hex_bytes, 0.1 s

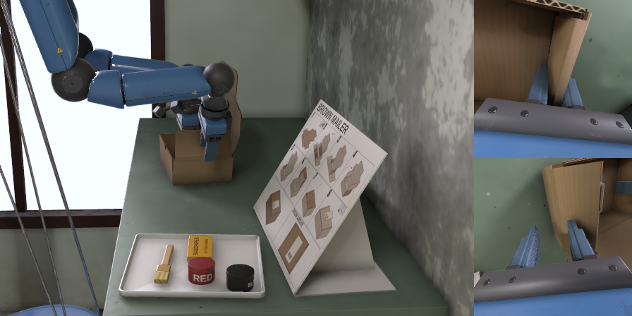R -63 483 1603, -12 88 45, -22 -47 86, 45. L -135 570 1879, -2 99 13, -24 -13 96, 19. Base. Camera 593, 1 30 95, 100 -2 0

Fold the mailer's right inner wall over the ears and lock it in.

80387A873800800800865800800800800800800D67800800800
